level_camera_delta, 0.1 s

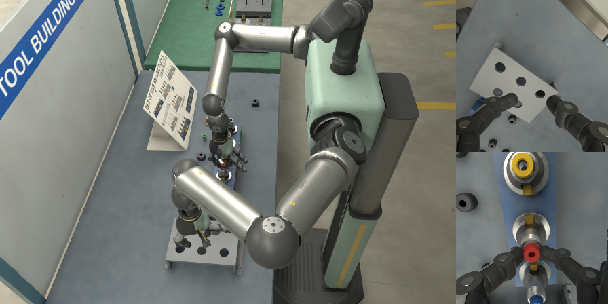R -76 1194 974, 1 100 -1, 99 -1 -11, 15, tips 0 -17 145, 23 87 141, 0 15 147, -23 87 141. L -144 1031 556, -1 100 0, -90 -1 -44, 32, tips 0 26 145, 23 -103 129, 0 -24 146, -23 -102 129. Base. Camera 1346, -4 75 66, 100 5 0

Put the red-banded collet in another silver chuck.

R500500500500500500501t500499500i500500500m500501500r500501500 L500500500500500500501t500500500i500500500m500500500 B500500500
